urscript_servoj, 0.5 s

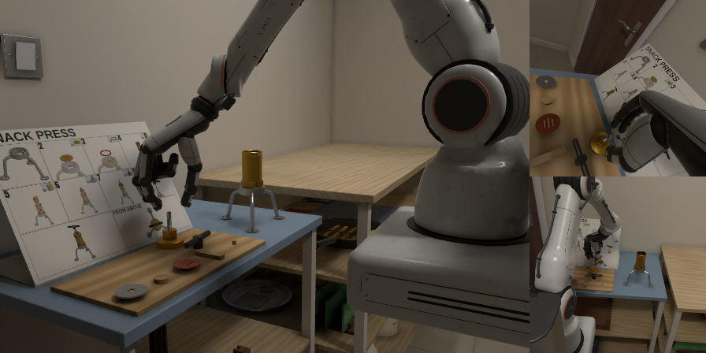R joints 15 25 107 41 44 -107, 646 -39 112, -1 -2 -100, 76 65 -2, 38, tips 21 37 177, 34 96 178, 8 96 177, -14 57 94, -30 56 84. Torso joints 508. Base. Camera 14 710 324, 47 -87 -17, -88 -47 0
servoj([0.2692, 0.4415, 1.8629, 0.7107, 0.7658, -1.8669])
rq_move(183)
set_thumb([0.021, 0.037, 0.177])
set_index([0.034, 0.096, 0.178])
set_middle([0.008, 0.096, 0.177])
set_ring([-0.014, 0.057, 0.094])
set_little([-0.030, 0.056, 0.084])
set_torso([0.508])
set_base([0.000, 0.000, 0.0000])

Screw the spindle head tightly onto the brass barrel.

servoj([0.2662, 0.4988, 1.8736, 0.8121, 0.7291, -1.9618])
set_thumb([0.022, 0.036, 0.177])
set_base([0.000, 0.000, 0.0006])
